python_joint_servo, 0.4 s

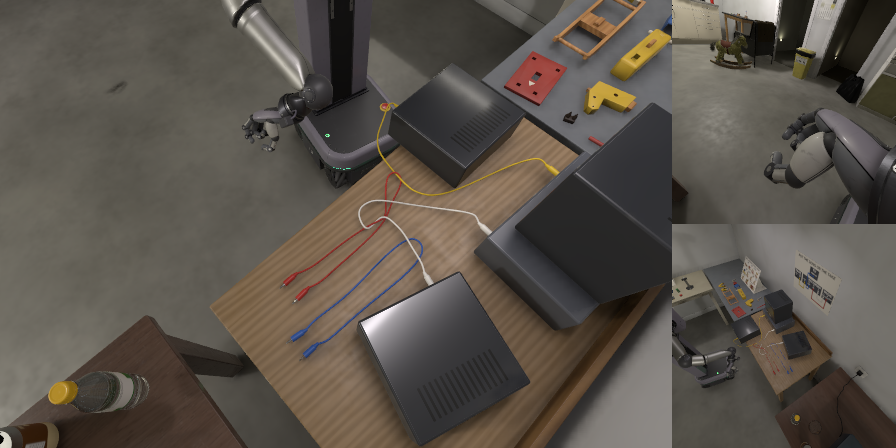R joints 62 69 92 84 47 102 7, 400 -504 830, 25 -53 -81, -90 -43 1, 12, tips 14 22 90, 15 57 92, 6 37 62, -9 34 55. Torso joints 775. Base. Camera 945 -598 1560, -35 19 -92, 51 86 -2
arm.servo_j([1.084, 1.200, 1.603, 1.468, 0.826, 1.787, 0.129])
arm.gripper.move(0.012)
arm.move_thumb(0.014, 0.022, 0.090)
arm.move_index(0.015, 0.057, 0.092)
arm.move_middle(0.006, 0.037, 0.062)
arm.move_ring(-0.009, 0.034, 0.055)
torso.move(0.775)
base.move(0.000, 0.000, 0.000)

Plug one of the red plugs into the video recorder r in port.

arm.servo_j([1.084, 1.199, 1.603, 1.466, 0.826, 1.787, 0.128])
arm.gripper.move(0.013)
arm.move_index(0.014, 0.057, 0.091)
arm.move_middle(0.005, 0.037, 0.062)
base.move(0.083, -0.033, 0.025)
